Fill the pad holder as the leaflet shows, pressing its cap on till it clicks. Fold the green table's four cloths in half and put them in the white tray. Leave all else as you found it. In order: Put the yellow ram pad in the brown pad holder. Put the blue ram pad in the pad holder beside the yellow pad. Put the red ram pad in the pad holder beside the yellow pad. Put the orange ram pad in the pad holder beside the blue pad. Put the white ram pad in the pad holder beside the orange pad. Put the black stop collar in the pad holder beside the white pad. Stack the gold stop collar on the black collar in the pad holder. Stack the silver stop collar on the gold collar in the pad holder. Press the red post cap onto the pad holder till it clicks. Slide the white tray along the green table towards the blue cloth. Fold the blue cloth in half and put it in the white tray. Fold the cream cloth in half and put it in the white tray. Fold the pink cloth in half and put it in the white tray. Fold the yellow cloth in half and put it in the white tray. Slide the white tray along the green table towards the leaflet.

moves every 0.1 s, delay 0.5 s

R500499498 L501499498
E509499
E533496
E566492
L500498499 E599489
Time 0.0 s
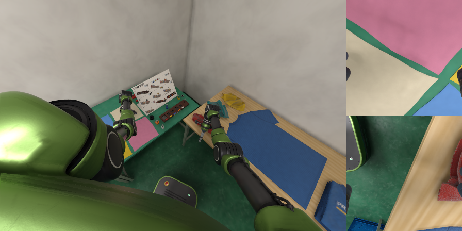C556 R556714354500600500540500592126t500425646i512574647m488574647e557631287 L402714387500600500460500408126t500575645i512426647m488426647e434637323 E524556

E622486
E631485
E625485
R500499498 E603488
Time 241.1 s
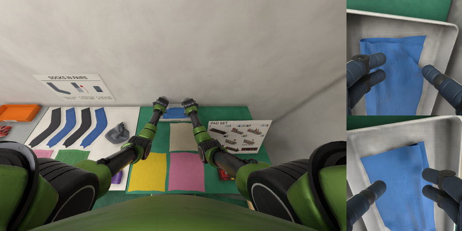C558 R525713398500599513496513401043t500469646i512529647m488529647e542646289 L477712402500599516497484599043t500531646i512470646m488470647e454643293 E500558

R503498490499500499500 L504499490t500499500i500500501
R505498483t500501500i500499500m500499500 L508499483498500500500t500495499i500502500m500503499
R507497477498500500500 L512498476498500500500t500498500m500502500
R508497471498500500500t500505499i500496499m500496499 L515497470497501500500t500496499i500504499m500504499
R510497467498501500500t500501500i500498500m500499500 L517498465497501500500t500501500i500501500m500500501
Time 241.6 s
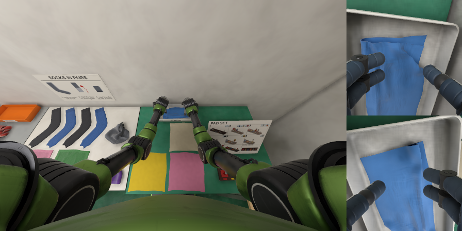C558 R525713397500599512496512401045t500468646i512531647m488530647e542646289 L477712401500599516497484599045t500532646i512469646m488469647e454643293 E500558

R510498465497501499500i500499500 L518498463496501500500t500501500
R510497465t500499500 L518498463m500499500
R510498465497500499500 L518498464496501501500
R510499465497500499500 L518499464496501501500
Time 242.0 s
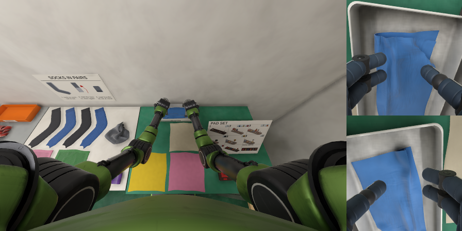C558 R527712391501599511496511401043t500469646i512530647m488529647e543648284 L480712395500599513497487599041t500529645i512471647m488472646e455645289 E500558

R509501465497501499500 L517500463496501500500
R508504465497501499500 L515501462496501500500
R507506465497501499500 L513504462496501500500
R506508465497501499500 L510506462496501500500
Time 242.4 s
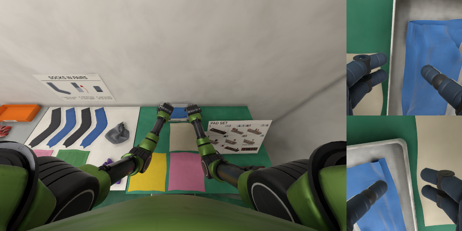C558 R530711379502600508495508400040t500471646i512528647m488528647e546653274 L487711383500600510498490600041t500529645i512471647m488472647e454649281 E500558

R506509465497501500500 L508508461496500500500
R506510465497501500500 L508509461497500500500
R506512466497501499500 L508511462497501500500
R507514468497501499500 L508514464497501500500
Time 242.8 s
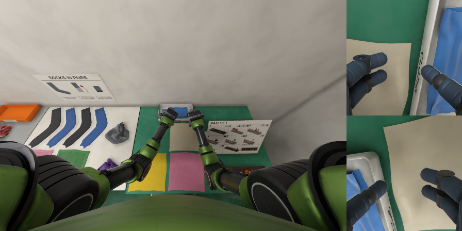C558 R534712367503600504494504400040t500471645i512528647m488528647e548655263 L493711369500600505500495600041t500529645i512471647m488472646e454652273 E500558

R507517475 L505519472
R507520483 L503523481498500500500
R506518491499500500500 L501521489
R505514497 L501516495
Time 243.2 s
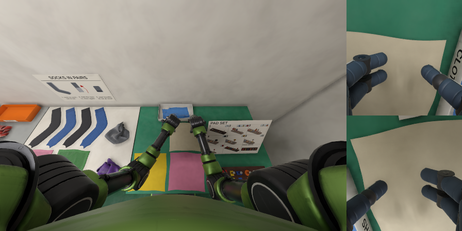C558 R536716354503600501493501400040t500471645i512528647m488528647e550657253 L496714356500600501500499600041t500529645i512471647m488472646e452654265 E500558

L500509498
R501503499
hold
hold
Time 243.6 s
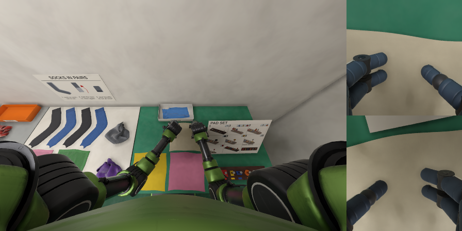C558 R539722346504600499492499400040t500471645i512528647m488528647e552657246 L498721347499600498501502600041t500529645i512471647m488472646e449656260 E500558

R499503498 L500504500501500499500
R499507498 L500508501
R499509499 L500509500
R499507499 L500507500
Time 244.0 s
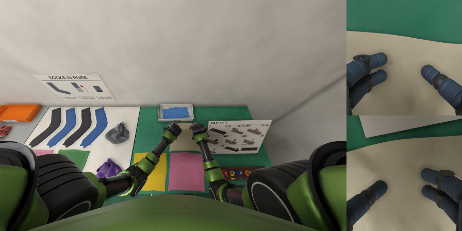C558 R540725346504600498493498400040t500471645i512528647m488528647e552657245 L498725346499600498501502600041t500529645i512471647m488472646e449656259 E500558

R499505499 L500505499
R500504499 L500505499
R500503499
hold
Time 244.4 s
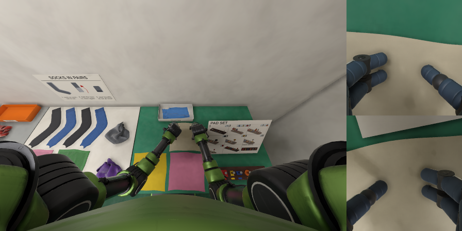C558 R540727346504600498493498400040t500471645i512528647m488528647e552657245 L498727346500600498501502600041t500529645i512471647m488472646e449656259 E500558

hold
Rt500504500i500496500m500496500 Lt500497500i500504500m500504500
Ri500495500m500495500 L500502499t500496500i500505500
R500503499t500504500i500495500 Lm500505500
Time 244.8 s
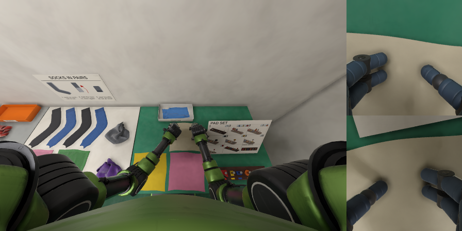C558 R540728346504600498493499400040t500471645i512528647m488529647e552657246 L498729346500600499501501600040t500529645i512471647m488472646e450656260 E500558

Rt500505500i500495500m500499500 L500503499t500496500i500506500m500504500
Ri500495500 Lt500495500i500501500m500504500
R500502499t500501500i500495500 Lm500504500
Rt500499500i500495500m500499500 Lt500499500m500504500
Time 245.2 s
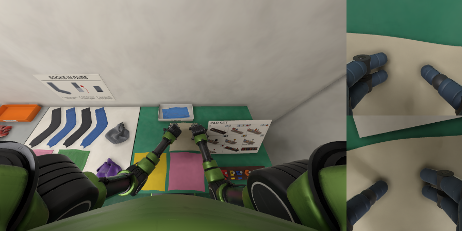C558 R540728346504600498493499400039t500471645i512526647m488529647e552657246 L498729347500600499501501600039t500529645i512471647m488474646e450656260 E500558

R500503498i500495500 L499502498t500501500m500504500
Ri500495500 Lt500501500i500501499m500504500
Ri500495500 Lm500504500
Ri500495500 L500503498m500504500
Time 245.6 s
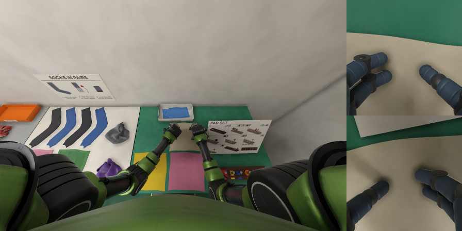C558 R540728346504600498493499400035t500473646i512521647m488529647e552657246 L499729347500600499501501600035t500527646i512472647m488478646e450656261 E500558

Ri500495500 Lm500504500
Ri500494500 Lm500504500
Ri500494500 Lm500505500
Ri500494500 Lm500505500
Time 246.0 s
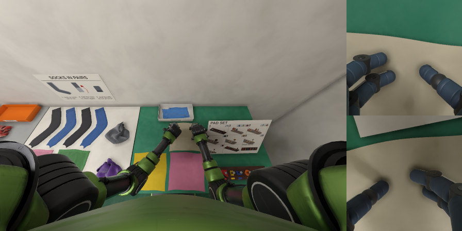C558 R540728346504600498493499400032t500472645i512515647m488529647e552657246 L498728347500600499501501600033t500527645i512471647m488483646e450656260 E500558

Ri500494500 Lm500505500
Ri500496500 Lt500499500m500501499
Rt500504499i500497498m500497499 Lt500495499i500503500m500504498
Rt500508498i500495497m500494499 Lt500492498i500505499m500506497
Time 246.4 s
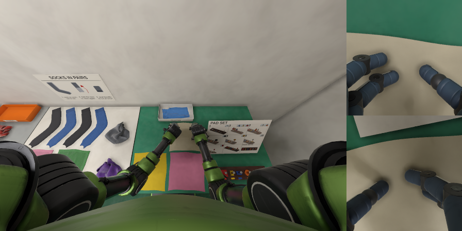C558 R540728346504600498493499400029t500472645i512508647m488529647e552657246 L499729347500600499501501600031t500527645i512472646m488487647e450656260 E500558

Rt500510498i500494497m500493499 Lt500491498i500506499
Ri500496498 Lm500504499
Ri500497499m500492499 L499502497t500494499i500503500
Rt500503499i500497499m500492499 Lt500495499i500503500m500503500
Rm500492499 L499503498t500496499i500503500
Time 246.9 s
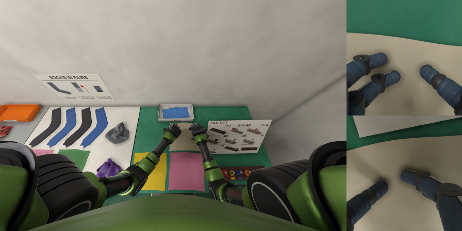C558 R540728346504600498493499400027t500472645i512504647m488528647e552657246 L499729347500600499501501600030t500528645i512472646m488489646e450656261 E500558

Rt500502500 Lt500496500i500503500m500503500
R500502501i500499500 Li500503500
Ri500499500 L499503500t500498500i500504500m500503500
R500503501t500501500m500492499 Lt500497500
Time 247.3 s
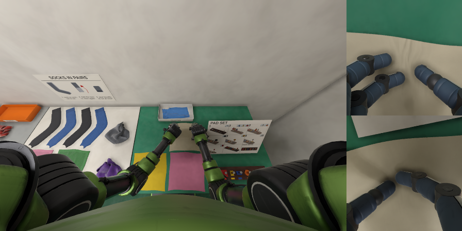C558 R539729346503600498493498400014t500481644i512498644m488527646e552657246 L499729347500600499501501600018t500521644i512477645m488495644e450656260 E500558

Ri500498500 Li500505500m500502500
R500502501t500501500 Lm500502500
Rm500492499 Lt500497499i500506499m500502499
Rt500502499 Lm500502499
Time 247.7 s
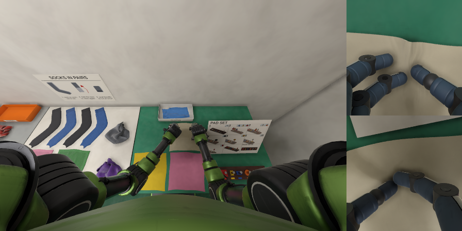C558 R539729346503600497493498400010t500483643i512496644m488526646e552657246 L499729347500600499501501600011t500516643i512478645m488497644e450656261 E500558

Rm500491499 Li500506499
hold
Rt500501500 Lm500501500
hold
R500500500500500500500t500497503i500505503m500501501 L500500500500500500500
Rt500500503
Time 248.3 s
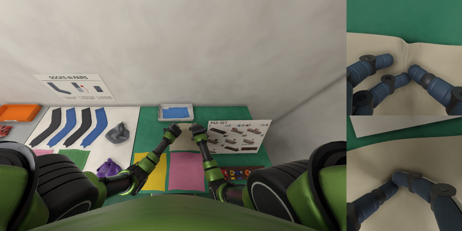C558 R539729346503600497493498400008t500485643i512495644m488526646e552657247 L499729347500600498501502600006t500513643i512479645m488501644e450655261 E500558

Rt500501502i500504502 Li500505500m500501500
Rt500503501m500501500 Lt500498500
Rt500504501 Li500503500m500502500
Rt500504500 Li500504500
Rt500506500 Lt500498499m500503499
Rt500503499i500499499m500498500 Lt500497499i500504499
Rt500506497i500496498m500495499 Lm500503499
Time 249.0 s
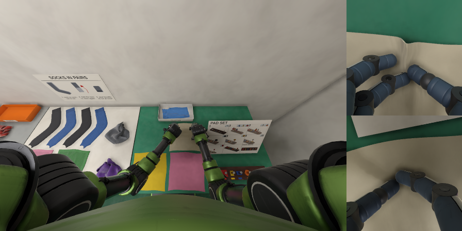C558 R539728346503600497493497400010t500485645i512499647m488527647e552657246 L499729346500600498501502600004t500513643i512483645m488501644e450655260 E500558

Rt500501499i500500499m500495500 Li500504499
Ri500501500m500496500
Rt500497501i500503501m500493501
R500500499t500493500i500515500m500491500 L499498499t500499500m500501499
R499497499501501500500t500495501i500511500m500488500 L498495498t500500501i500500501m500494501
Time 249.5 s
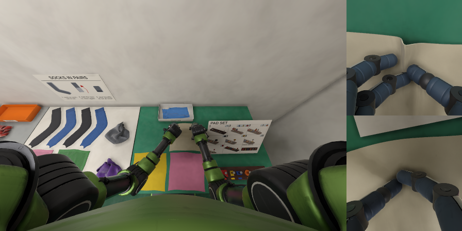C558 R539728346503600498493498400007t500489646i512500647m488527647e552657246 L499729346500600498501502600002t500512643i512483646m488502645e450655260 E500558

R499495500t500490500i500514500m500494499 L499492499t500507502i500496502m500483502
R499493500t500497500i500506500m500496499 L499491499t500505502i500498502
R500493499t500493500i500510500m500508500 L500492499t500510502i500492501m500482501
R500494499t500487500i500516500m500517500 L500494499t500515501i500485500m500480500
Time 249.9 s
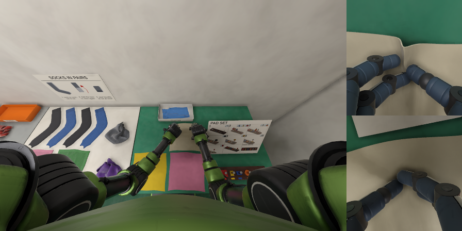C558 R539728345503600498493498400005t500489645i512501647m488522647e552657246 L499729346500600498501502600000t500511643i512487645m488502645e450655260 E500558

R500496499t500482500i500520500m500522500 Lt500517500i500483500m500482500
R500498499 Li500488500
Ri500509500 Lm500494500
hold
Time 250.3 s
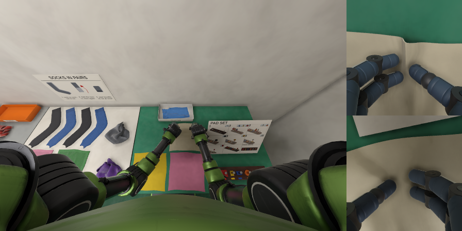C558 R539727345503600498492498400015t500481646i512514647m488513647e552657245 L498727346500600498501502600009t500515644i512485646m488492646e449656259 E500558

hold
hold
hold
hold
